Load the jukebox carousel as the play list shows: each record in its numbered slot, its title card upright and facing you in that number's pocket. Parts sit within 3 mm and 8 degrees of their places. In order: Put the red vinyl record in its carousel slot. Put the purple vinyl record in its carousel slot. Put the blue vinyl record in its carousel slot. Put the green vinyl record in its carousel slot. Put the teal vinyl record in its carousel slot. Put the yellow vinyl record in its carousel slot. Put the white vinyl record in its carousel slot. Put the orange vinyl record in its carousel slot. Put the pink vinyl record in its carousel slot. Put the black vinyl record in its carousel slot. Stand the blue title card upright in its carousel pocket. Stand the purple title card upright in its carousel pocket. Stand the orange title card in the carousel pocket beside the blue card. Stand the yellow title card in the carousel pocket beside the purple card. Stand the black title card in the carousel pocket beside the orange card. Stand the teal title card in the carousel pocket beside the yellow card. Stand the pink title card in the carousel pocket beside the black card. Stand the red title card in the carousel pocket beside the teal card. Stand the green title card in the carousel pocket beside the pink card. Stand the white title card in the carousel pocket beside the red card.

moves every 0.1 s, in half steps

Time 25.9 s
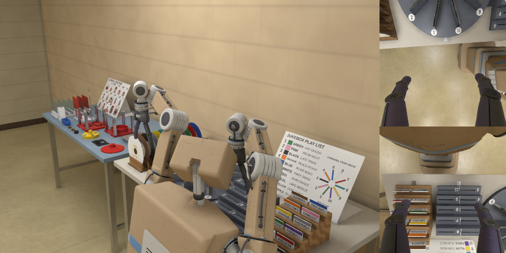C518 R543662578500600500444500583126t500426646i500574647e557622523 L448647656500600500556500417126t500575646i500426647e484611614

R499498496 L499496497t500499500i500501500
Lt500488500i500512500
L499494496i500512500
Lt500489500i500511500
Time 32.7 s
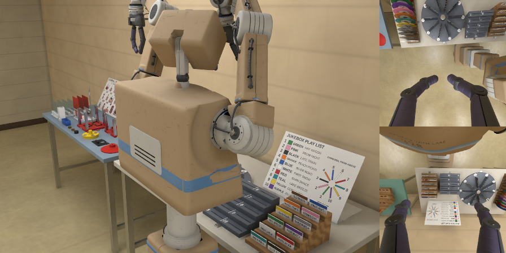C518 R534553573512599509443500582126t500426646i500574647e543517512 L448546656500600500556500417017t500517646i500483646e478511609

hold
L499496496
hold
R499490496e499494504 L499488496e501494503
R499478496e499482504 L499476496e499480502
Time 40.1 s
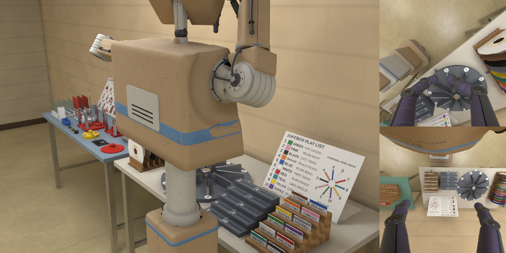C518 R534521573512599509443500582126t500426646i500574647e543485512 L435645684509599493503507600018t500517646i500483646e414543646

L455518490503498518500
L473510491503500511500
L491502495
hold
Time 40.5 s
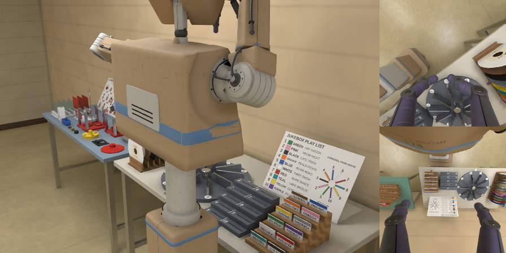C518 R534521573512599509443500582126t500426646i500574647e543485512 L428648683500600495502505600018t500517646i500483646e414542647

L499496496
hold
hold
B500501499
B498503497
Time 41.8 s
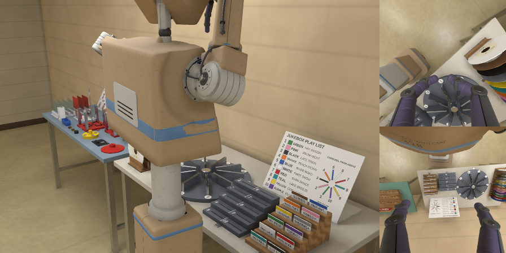C518 R524521577513599508452500588126t500426646i500574647e529485515 L430648698499600495512505599018t500517646i500483646e413542661

B486532470
B485534468
B484536466
B483539463
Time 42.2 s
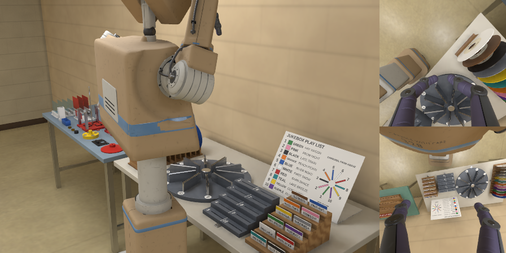C518 R516521583514599506460500592126t500426646i500574647e514485521 L434648712499600495521505598018t500517646i500483646e413542677

B482541462
B481543459
B481544458
B481545458
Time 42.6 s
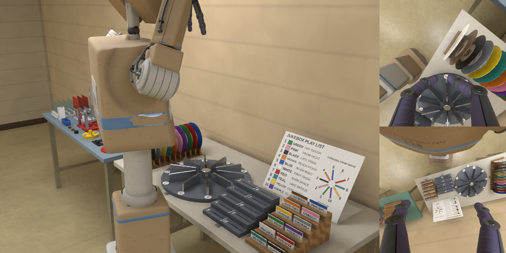C518 R506521590514599505472500596126t500426646i500574647e498485528 L440648728498600495533505594018t500517646i500483646e415542695

B480547456
B480547456
B479549454
B479547456
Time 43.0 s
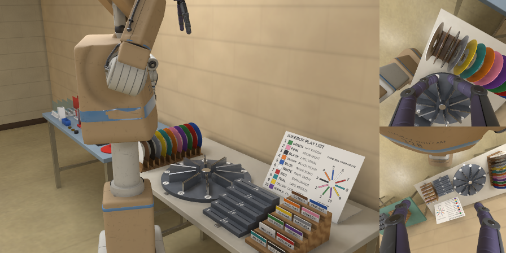C518 R496521600515599503484500599126t500426646i500574647e480485540 L448648746498600495545505589018t500517646i500483646e419542716

B479547455
B480548455
B480547456
B480547456
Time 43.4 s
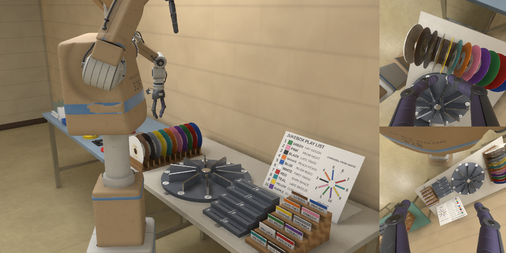C518 R488521611515599501497500600126t500426646i500574647e464485553 L459648761497600496556505583018t500517646i500483646e426542736

B480546457
B481544459
B481543460
B482542460
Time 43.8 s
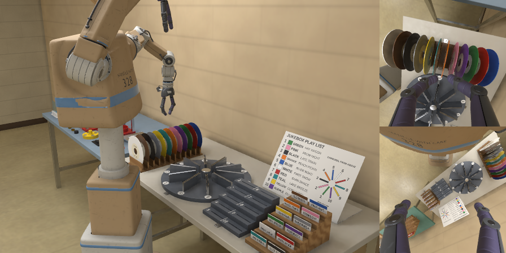C518 R481521622515599499509500600126t500426646i500574647e450485568 L470648775496600496565505576018t500517646i500483646e435542754

B483539463
B484537465
B485535467
B485533469
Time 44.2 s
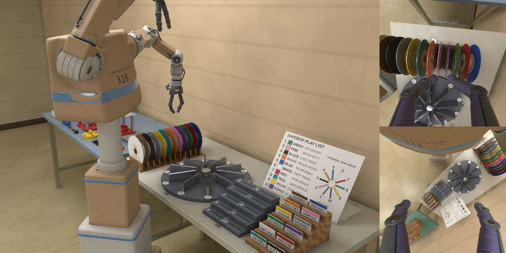C518 R477521632515599498519500598126t500426646i500574647e441485581 L482648785496600497573505569018t500517646i500483646e445542768

B486530471
B488527474
B490524478
B491521481
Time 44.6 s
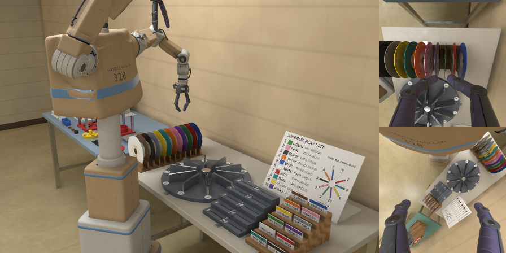C518 R474521640515599496526500597126t500426646i500574647e434485592 L490648792496600497577505563018t500517646i500483646e452542778

B492518483
B493514486
B495511489
B496508492
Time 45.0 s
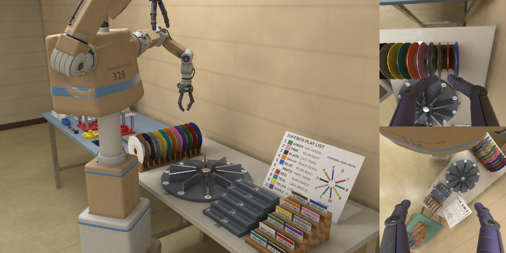C518 R473521643514599496530500595126t500426646i500574647e431485598 L495648795496600497580505560018t500517646i500483646e457542783

hold
hold
hold
L499516497
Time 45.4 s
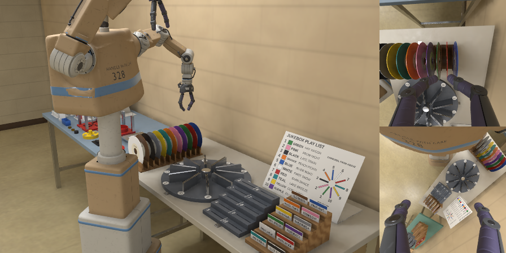C518 R473521643514599496530500595126t500426646i500574647e430485599 L495648795496600497580505560018t500517646i500483646e458542784

L503540499
L507562498500502500500
L509570499
L507560498501502498500
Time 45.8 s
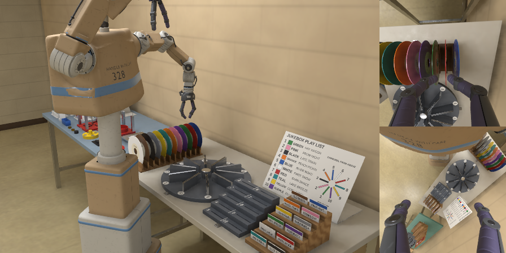C518 R473521644514599496530500595126t500426646i500574647e430485599 L497662795495600496580506559018t500517646i500483646e464550782

L503540497
L501518496
hold
hold
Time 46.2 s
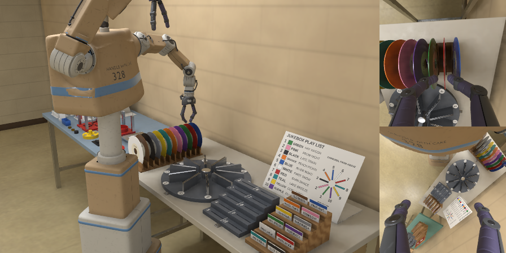C518 R473521643514599496530500595126t500426646i500574647e430485599 L498666794496600497581505559018t500517646i500483646e466554780

L496496499
L496500499t500495500i500504500
L497514501
L497530501t500495500i500504500
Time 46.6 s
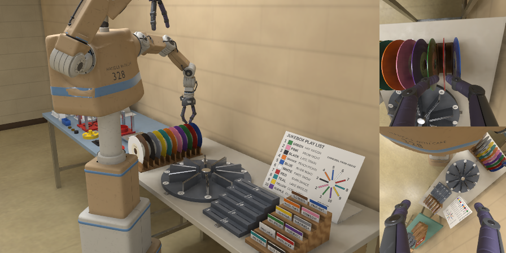C518 R473521644514599496530500595126t500426646i500574647e430485599 L498668795496600497581505559010t500513646i500486646e467555780

L498534499502500501500t500495500i500504500
L498526499t500495500i500504500
L498512499t500495500i500504500
L496502499t500495500i500504500
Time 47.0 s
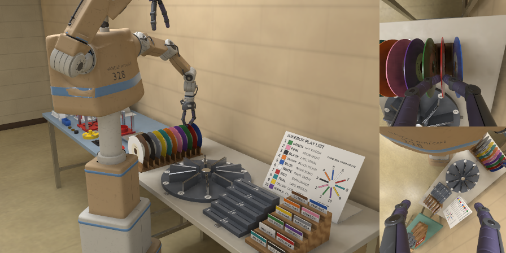C518 R473521644514599496530500595126t500426646i500574647e430485599 L498674795495600497581505559001t500507646i500490646e469560778

Li500504500
Lt500498499i500504499
Lt500492496i500513494
Lt500487492i500521488
Lt500485491i500522487
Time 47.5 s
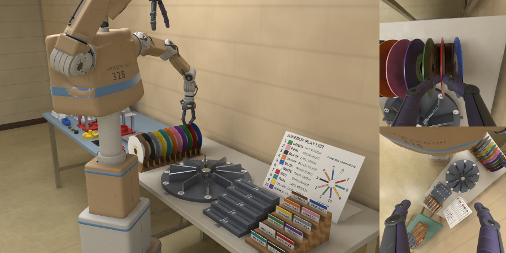C518 R473521644514599496530500595126t500426646i500574647e430485599 L498674795496600497581505559000t500505646i500492646e469560778

L497496497t500485492i500522488
hold
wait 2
L499494497
hold
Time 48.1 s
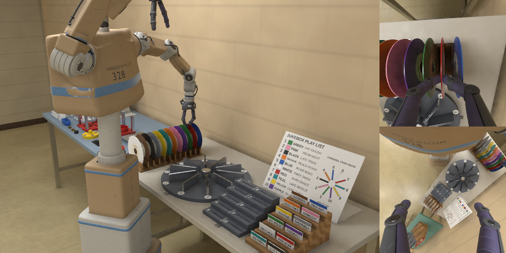C518 R473521644514599496530500595126t500426646i500574647e430485599 L498674795496600497581505559000t500505645i500492646e469560778

hold
hold
L496484499
L494470498
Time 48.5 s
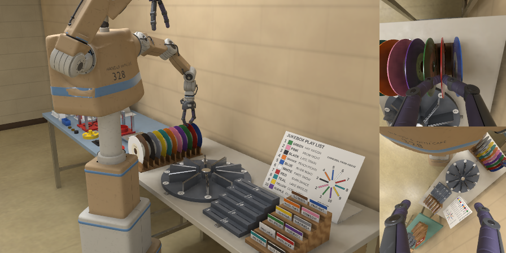C518 R473521644514599496530500595126t500426646i500574647e430485599 L498672795496600498581505559000t500505645i500492646e469560778

L496446499
L500430494
L514426471
L529434444498500499500
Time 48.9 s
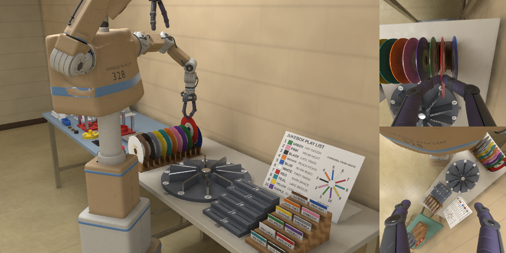C518 R473521644514599496530500595126t500426646i500574647e430485599 L500659791496600498581504559000t500505645i500492646e465551781

L544444424498498499500
L549454415
L554460406500496500500
L553466404498494499500
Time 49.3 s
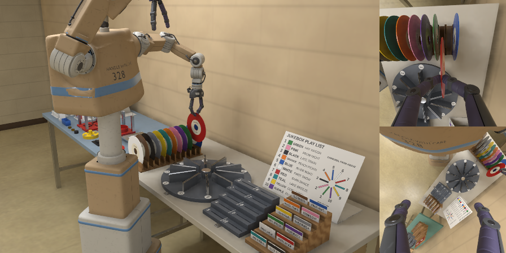C518 R473521644514599496530500595126t500426646i500574647e430485599 L511650774497600498579504561000t500505645i500492646e467550780

L551472401498492499500
L548478398498492499500
L548484398500492500500
L548490398500490500500
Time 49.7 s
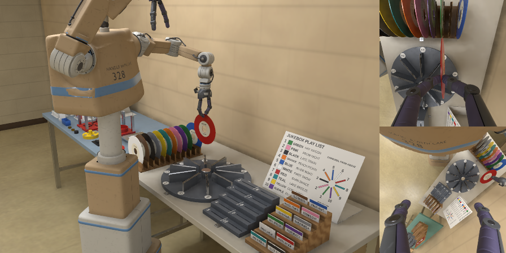C518 R473521644514599496530500595126t500426646i500574647e430485599 L522647753498600497575504565000t500505645i500492646e476556775

L544500397500486500500e565524448
L540508397498484499500e567510444
L540514397498482499500e562512438
L537518399498480499500e560518431
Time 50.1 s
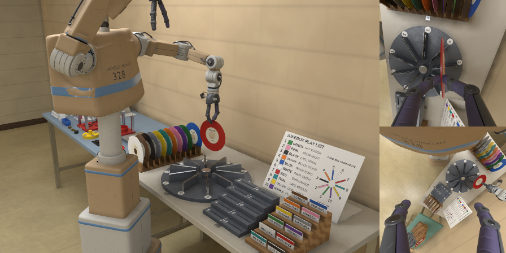C518 R473521644514599496530500595126t500426646i500574647e430484599 L531650732498600495567505574000t500505645i500492646e490560763

L540516397501476498500e558516424
L544510399501476498500e554514419
L546506399499474497500
L546506399498472499500
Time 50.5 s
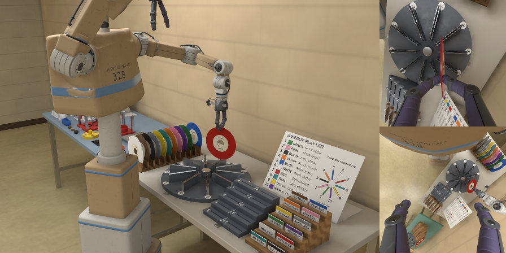C518 R473521643514599496530500595126t500426646i500574647e430485599 L541653711499600495552505585000t500505645i500492646e501563746

L543510400498470499500
L540516404499470497500
L530516421499474497500
L520514445499480497500
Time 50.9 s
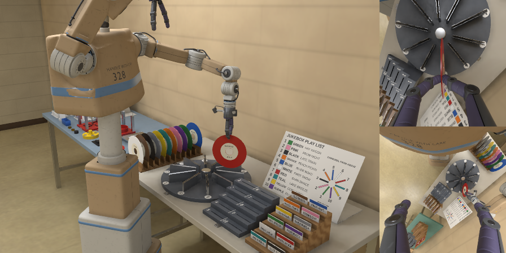C518 R473521643514599496530500595126t500426646i500574647e430485599 L549656693500600494534506594000t500505645i500492646e507566726

L509506471501488498500
L499500491
L496496499
hold
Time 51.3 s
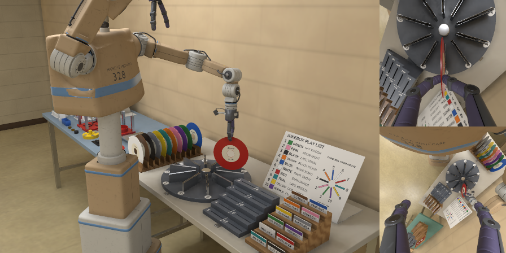C518 R473521644514599496530500595126t500426646i500574647e430485600 L550657691501600494531505595000t500505645i500492646e508567721

hold
L494504500499500497500
L493514502
L492520504
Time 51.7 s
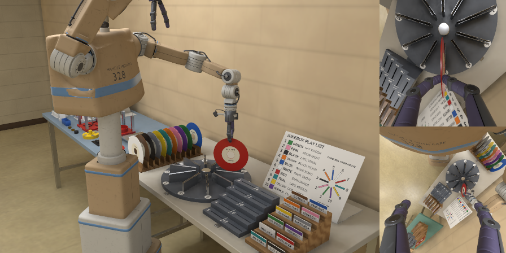C518 R473521643514599496530500595126t500426646i500574647e430485599 L550660691502600494531506595000t500505645i500492646e507568722

L496522501
L496528499
L496534499501500498500
L494536498
